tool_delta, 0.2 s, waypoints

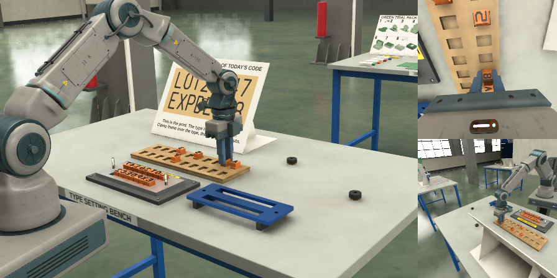R 25 501 1426, 1 100 -1, 66 0 75, 21. Base. Camera 535, -1 29 96, 100 5 0

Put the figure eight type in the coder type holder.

R500500494500500500479
